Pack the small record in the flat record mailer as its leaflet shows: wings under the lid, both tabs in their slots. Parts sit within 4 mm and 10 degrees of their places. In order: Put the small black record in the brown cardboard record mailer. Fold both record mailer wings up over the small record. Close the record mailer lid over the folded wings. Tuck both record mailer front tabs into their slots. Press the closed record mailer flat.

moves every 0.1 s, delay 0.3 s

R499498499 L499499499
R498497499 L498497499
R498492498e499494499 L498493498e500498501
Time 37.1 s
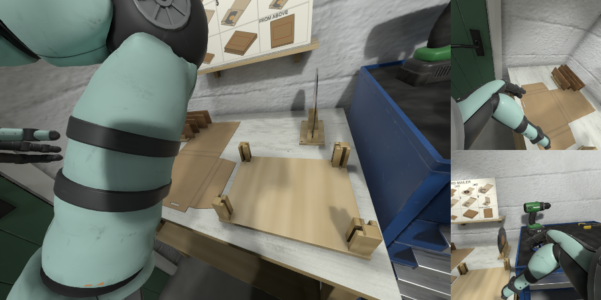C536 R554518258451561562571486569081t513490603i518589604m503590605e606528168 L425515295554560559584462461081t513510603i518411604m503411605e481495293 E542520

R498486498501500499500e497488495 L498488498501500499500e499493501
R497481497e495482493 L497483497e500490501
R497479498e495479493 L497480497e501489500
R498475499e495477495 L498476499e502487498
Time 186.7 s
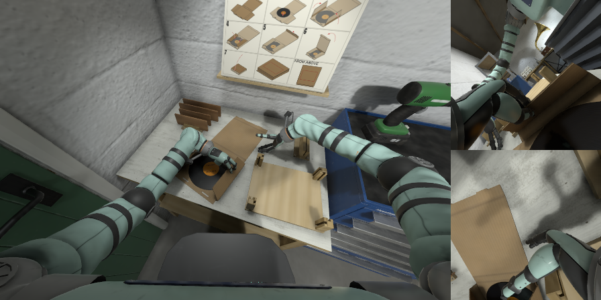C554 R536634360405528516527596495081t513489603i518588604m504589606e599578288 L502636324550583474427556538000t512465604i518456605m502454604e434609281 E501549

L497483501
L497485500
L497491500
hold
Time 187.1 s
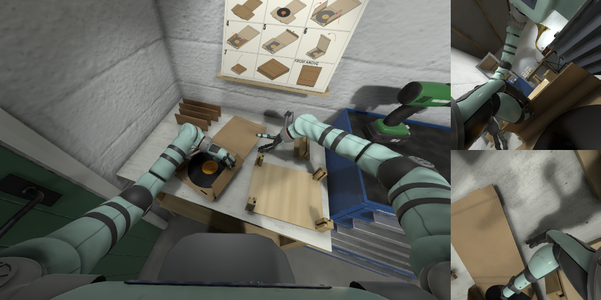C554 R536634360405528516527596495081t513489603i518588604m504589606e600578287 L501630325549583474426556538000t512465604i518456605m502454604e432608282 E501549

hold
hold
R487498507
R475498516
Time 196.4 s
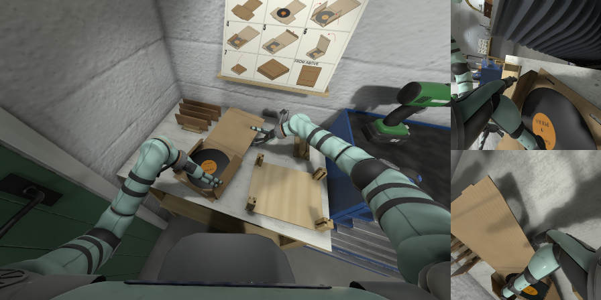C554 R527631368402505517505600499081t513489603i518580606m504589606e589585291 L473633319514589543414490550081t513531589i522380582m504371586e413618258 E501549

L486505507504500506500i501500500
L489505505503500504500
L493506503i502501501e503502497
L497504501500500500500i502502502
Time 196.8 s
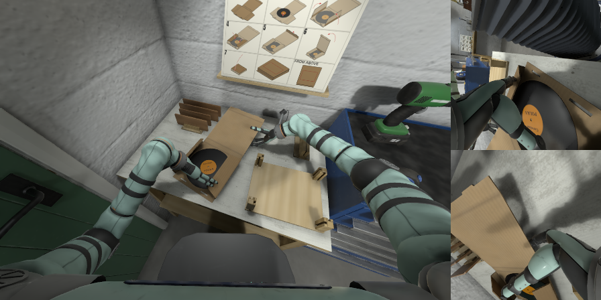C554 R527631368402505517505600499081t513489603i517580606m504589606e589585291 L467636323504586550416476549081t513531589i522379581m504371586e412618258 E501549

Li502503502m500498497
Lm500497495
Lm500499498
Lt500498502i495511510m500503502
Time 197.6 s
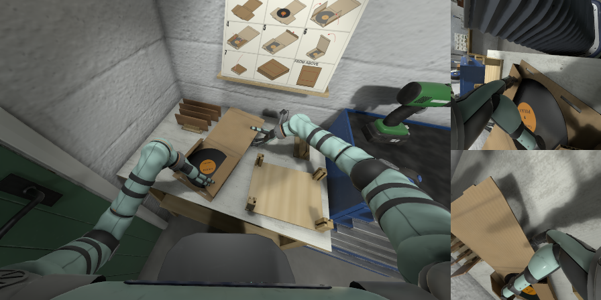C554 R527631368402505517505600499081t513489603i517580606m504589606e589585291 L465639324504586550417475549081t512531589i521385586m504373588e412618257 E501549

Ri500498501 L502507497494500490500i499500500m500500498
L502506497495501493500i500497499
L501505497498501496500i501497498m500499500
Ri499499500 L501504498i502497498
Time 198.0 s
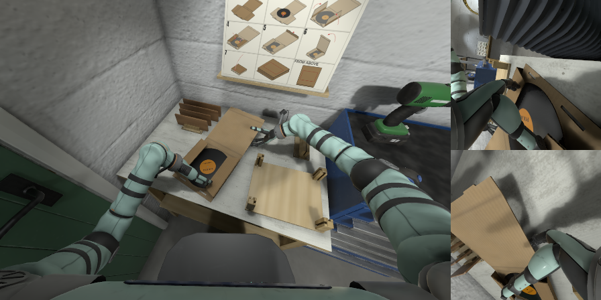C554 R527631368402505517505600499081t513489603i518580606m504589606e589585291 L467643322519590540415495552081t513531589i516395593m504391592e413619255 E501549

L500502499i502497498
Li503498498
Ri500500499 L500500499i503498499
L500500499500500500500
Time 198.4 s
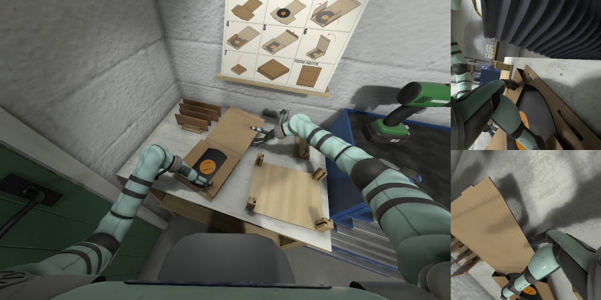C554 R527631368402505517505600499081t513489603i517580606m504589606e589585291 L467645322524590537415501553081t512531589i516392591m504389591e413620254 E501549

hold
Ri500497501
Ri500496502 Lt502500500i502500500
R497498500i500495502 L500501499
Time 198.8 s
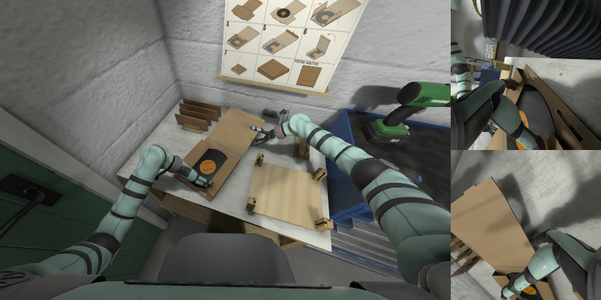C554 R527631368402505517505600499081t513489603i517581605m504589606e589585291 L468645322525590537415501553081t512531589i517389589m504389591e413620254 E501549

R491498504i500497501 L500504498
R487497506501500497500i500499500 L500506498
R489494503502499490500 L499507498e506503498
R491491500503498485500i501501499 L499506498i503501501e506503498
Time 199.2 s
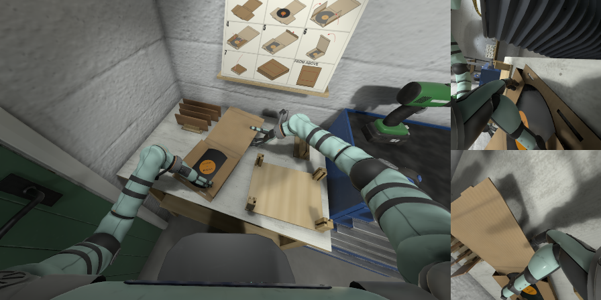C554 R526631368402505517505600499081t513489603i517579607m504589606e589585291 L467646322525590537415501553081t513531589i518389589m504389591e413620254 E501549

R492490499503498483500
R492487498504497483500 Li506502502
R492481495508495486500i500498501
R491474490510493489500i500496502 Lt504500501i507503503
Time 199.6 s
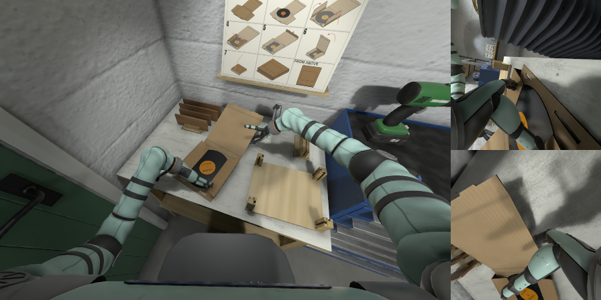C554 R522630370403520515521598502081t513489603i517580606m504589606e587581295 L467647322525590537415501553081t511531588i515388588m504389591e415620253 E501549

R491471485511491490500e513475502
R490471482512490491500i500497500 Li508504503
R489472480513490492500 Lt505499501i508504503
R488475479513490492500i500501499 Li509505504
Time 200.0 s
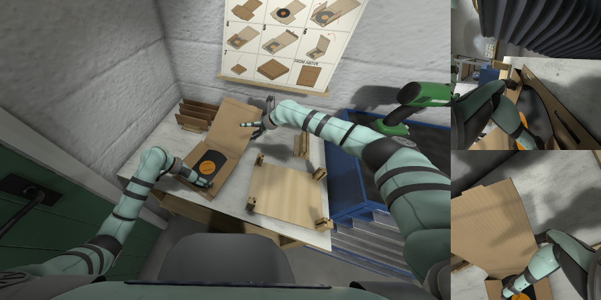C554 R518622366408538512539591516081t513489603i517581606m504589606e590572297 L467647321524590537415501552081t511532588i515388588m504389591e415620253 E501549

R488479478512489493500i500501500
R489482477512489494500 L499505499
R488484477512489495500i500497501 Li508506504
R488487476512488495500 Li508506505
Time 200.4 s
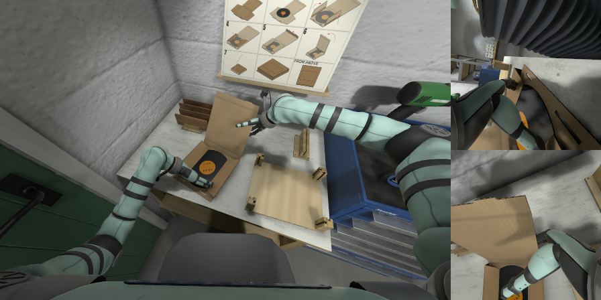C554 R514611358412547507546579540081t513489603i518582606m504589606e596562296 L468647322525590537415502552081t512532588i516388588m504389591e415620253 E501549

R488489474512488495500 Li509507505
R487491473512488495500 Lt505499502
R487495473511488495500 L499505499
R486499473511489495500 Li509508505
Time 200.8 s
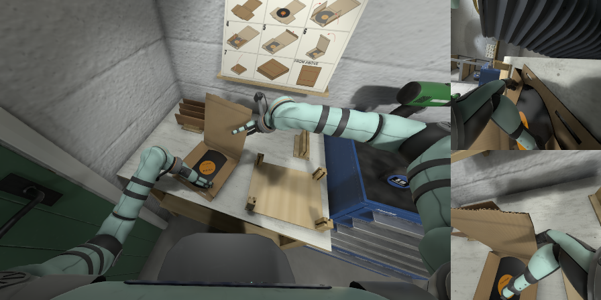C554 R509606347416554501543566562081t513489603i518583606m504590606e599559295 L468647322525590537415502552081t512532588i517388588m504389591e415620254 E501549

R486502473512489494500i499496501
R487505474512489494500 Lt505499502
R488508476512489494500 Li508508506
R489510477512488494500 Li508508506
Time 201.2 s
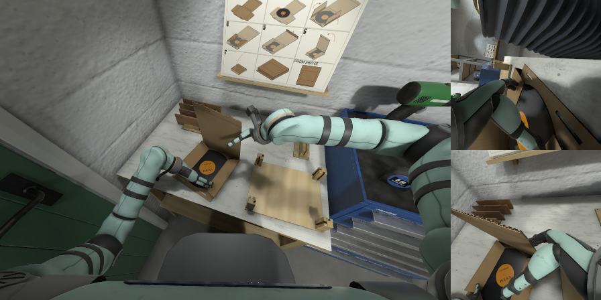C554 R504605336420561498535549579081t513489603i518582606m504590606e600559294 L468647322525590537415502552081t512532589i517389589m504389591e415620254 E501549

R490512478511489494500i500498500 Lt506499501
R490514480511490493500i500498500 Li508509506
R490517481511491492500i499498500
R492519483512491491500i499498500 Li507509506
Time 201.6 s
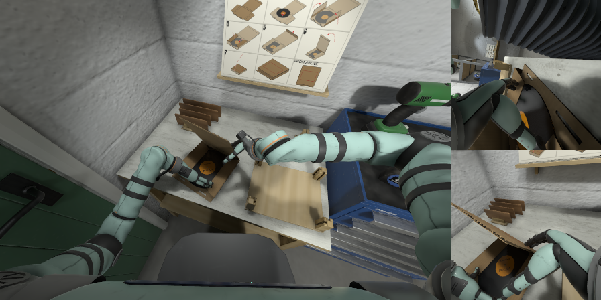C554 R499609325427569497524530592081t513489603i517582606m504590606e598564294 L468646322525590537415502552081t512531589i518389589m504389591e415620254 E501549

R493520485511491490500e489513502
R494517488509492492500
R497509494i499498501 Lt505498501
R499502498i499497501 Li507510506
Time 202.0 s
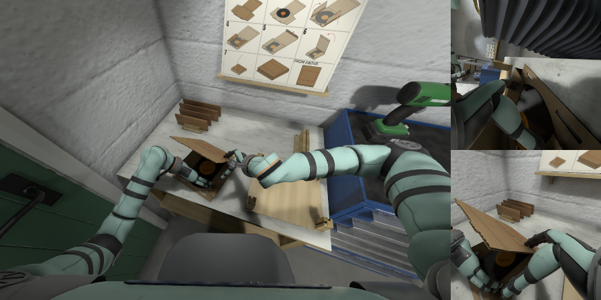C554 R496617318437578501513510599081t513489603i518582606m504590606e595572295 L468646322525590537415502553081t513531589i518389589m504389591e415620254 E501549

R499500499499500499500
hold
R500499500500500500500i499498500 Lt505498502i506510506
hold
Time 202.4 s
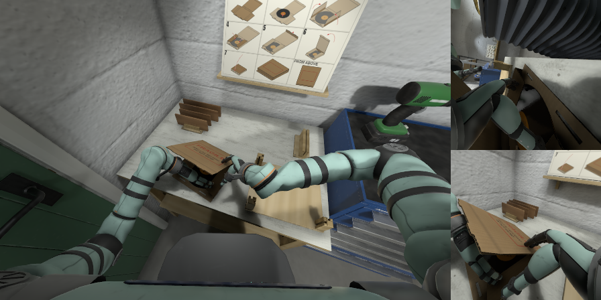C554 R495621315441581502508503600081t513489603i518581606m504590606e592575295 L468647322525590536415503553081t513532588i518389589m504389591e415620254 E501549

Ri499499500
R499501499500500499500 L497502497t502495506i502509507m500505504
R497504497502498497500 L493493490501499502500t501490509i500512509m500510508
R496508496503496496500 L489486479501497503500t501488509i500511509m500512509
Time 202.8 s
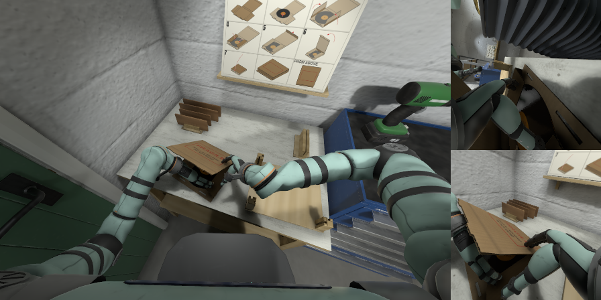C554 R495621316441581502508503600081t513489603i517581606m504590606e592575295 L468647322525590536415503553081t513532588i518389589m504389591e415620254 E501549

R496511495503497495500 L488485465498493503500t500491506i499511507m500512508e484500471
R497513494503498494500 L489487454495491503500i500511507m500513507e484500463
R497514494503497493500 L489488450494490503500t500497502i500512506m500512505e483498460
R498517496503496492500 L490489458494490502500t500496502i500511504m500512503e486497465
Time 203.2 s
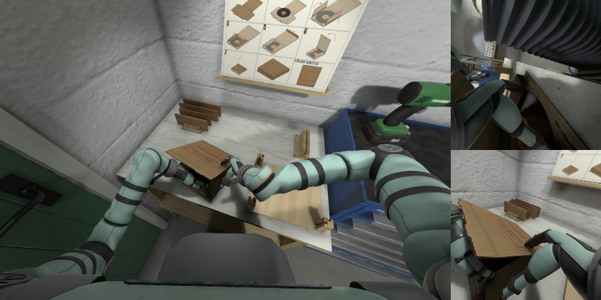C554 R494624314445583503504499600081t513489603i517580606m504590606e591576294 L464643315521590537413500550081t513522596i518400598m504400599e411620250 E501549

R498519498503496491500i500500499 L495490478493489497500t500494503i500512502m500511501
R499520499503496490500i500501500m499500500e487503504 L500491493493488493500t500492504i500508501m500511500
R500519501502496490500i501506499 L502492499494488491500t500492503i500510500m500512500
R501514501501497492500i501508499 L503492501494487491500t500489503i500506500m500505500
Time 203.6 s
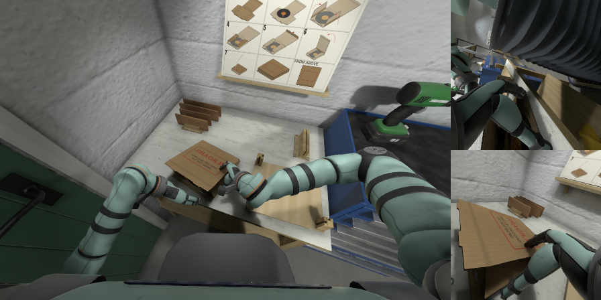C554 R494631313455589505499494600081t513489603i517580606m504590605e587580296 L460638297513594532406501535081t513517600i518414605m503414605e404620234 E501549

R501507499i501507498 L504493502495487492500t500490501i500506500m500505500
R501501499500499499500m498499500 L505494503497487492500t500491501i500505500m500504500
L506496506497486492500t500489500
L508497508497486493500t500488501i500508500m500504500e522508491
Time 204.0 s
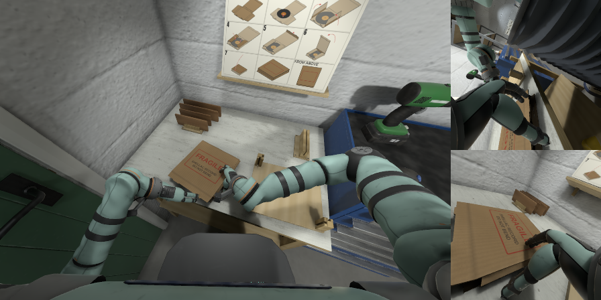C554 R494639313466594506493491599081t513489603i518587605m504590605e582581297 L461635297520594526403517515068t513506604i518425605m504425605e406620228 E501549

L509497509498486493500t500499500i500501500m500501500
L509497509498486493500t500498500
L508498509498486493500t500493500i500503500m500502500
L508497509498485493500t500501499i500499500m500499500e515503492
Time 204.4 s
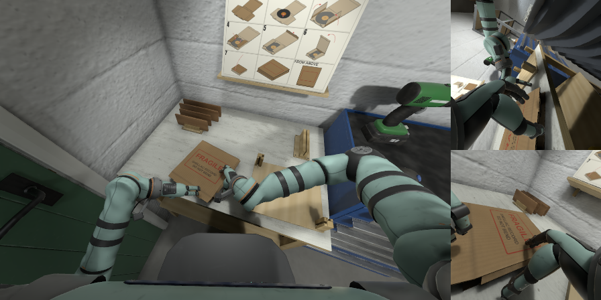C554 R494639313467594506492491599081t513489603i518586605m503590605e582581297 L464634300526593527404528494050t513493605i518432605m504430605e413623224 E501549

L508497509498485493500t500499499m500499500e508501493
L507498507498488494500t500502500i500497500e506500494
Le504500497
L501498500500499499500
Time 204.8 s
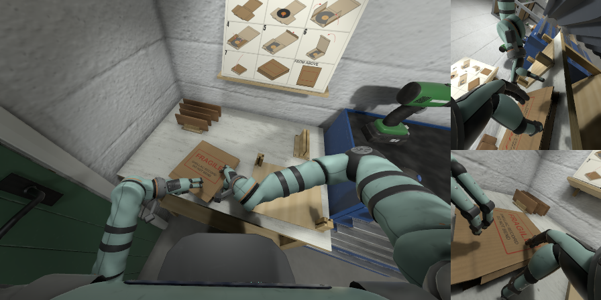C554 R494639313467594506492491599081t513489603i518586605m503590605e582581297 L468633305530591529412538471048t513492605i518432605m504430605e421625221 E501549

Rm499498500
hold
hold
hold
L501499499
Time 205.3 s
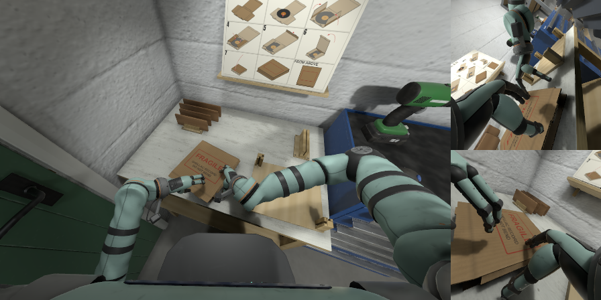C554 R494639313466594506492491599081t513489603i518586605m503590605e582581297 L469633306531590530416541464050t513492605i518430605m504429605e423625219 E501549

hold
L501499499
L501499499
Rm500498501
hold
L501504502e496500501
R500499500 L503511504e491499503
R502490511498502499500 L502509503e492499502
R504479526497503498500m500499500 Le496499501
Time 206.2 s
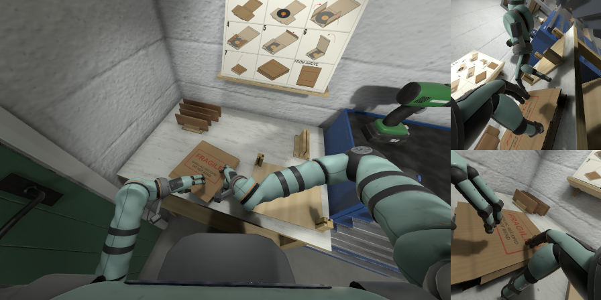C554 R494639313467594506492491599081t513489603i518586605m503590605e582581297 L469633306531590530416541464050t513492605i518430605m504429605e423625219 E501549

R502482532494506496500m500501500
R500492531491510493500e482480514
R499497531489512491500 Lt499500499
R497498530489512491500
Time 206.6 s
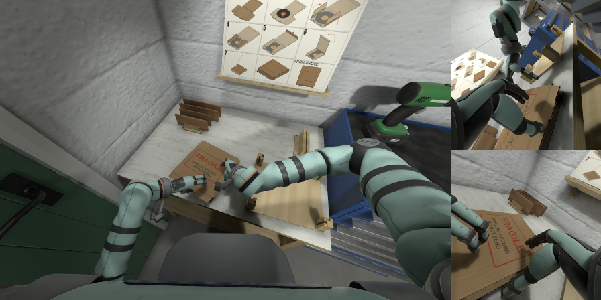C553 R495634321469595504496495600081t513489603i518586605m503588606e582576300 L470636308531590530416541464050t513492605i518430605m504429605e420624221 E501549

R498498530489512491500
R499497530489512491500
R499498530489512491500
R498499529490512492500
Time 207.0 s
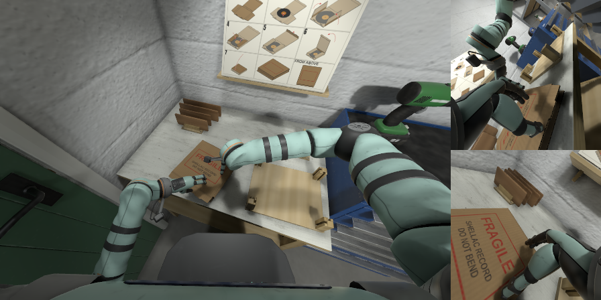C554 R495634334481598492514511598081t513489603i518586605m503589606e573569305 L470636307531590530416541464049t513492604i518430605m504429605e420624220 E501549

R498511517491508495500
R498526504493503500500 Lt498501501
R498523495
R497509492 L501500500
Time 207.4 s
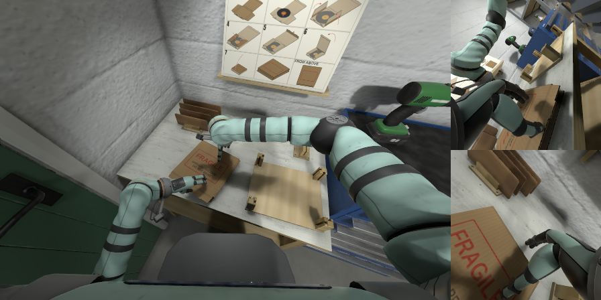C554 R494634347490597477533525591081t513489603i518586605m503589606e559565308 L470636307531590530416541464049t513492604i518430605m504429605e420624220 E501549

R497501493 L501504499502500498500
R498500495 L499509499503501495500
L499512500503501494500
R499500498i500501499 L499513500503500495500t499502500
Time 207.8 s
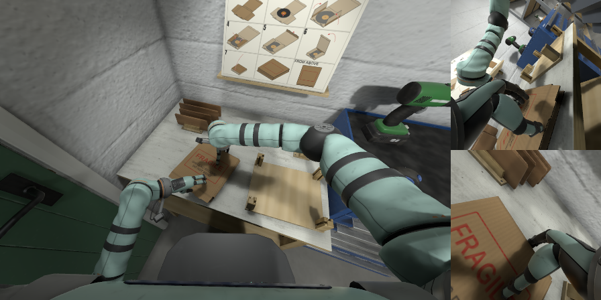C554 R492642345489596473534529589081t513489603i518587605m503589606e554570306 L470636307531590531416541464050t513492605i518430605m504429605e420624220 E501549

R499500498499499500500 L501513502502500497500
R499500498 L503512504t501506500
L504510505t502508500
R499499497 L505505506t501506500
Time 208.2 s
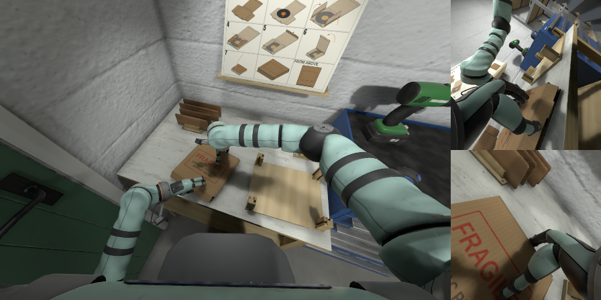C553 R492642345490596473534529589081t513489603i517590604m503589606e554571307 L469639307537586534419548466045t510487604i518430605m504429605e420624217 E501549

R499499497i501500500 L504501505
Ri501499500 L504499504e496500506
Ri502498501 L504498504t498501501e491499507
L503497503t497498501e491498506
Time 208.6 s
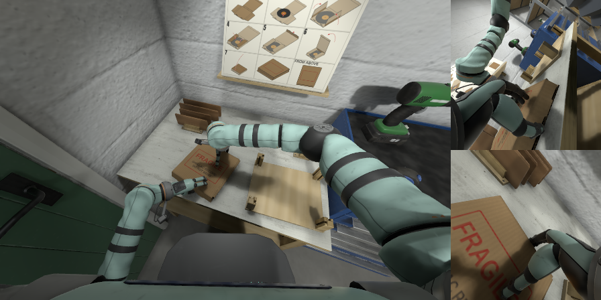C554 R492642344490596473534529589081t513489603i517590604m503589606e554571306 L470642309538586534419548466052t514494604i518430605m504429605e422624218 E501549

R499500497 L503496503t496496501
Ri501496501 L503496503t495494501
R499500496501500500500i501495502 L504497504t495491500
R498500496i501494502m500499500 L505498505t494488500
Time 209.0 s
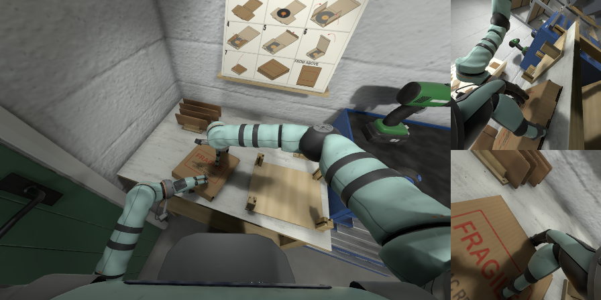C554 R492642344490596473534529589081t513489603i518592603m503590606e554571306 L471640310537586534419548466057t515499604i518430605m504429605e418624220 E501549

Ri501492503 L505499506t494486500
L505499506501501499500t493483500
R498499496500499500500i500489504m500497500 L505499505t492481500
Ri500487505m500496500 L505500504t491479499
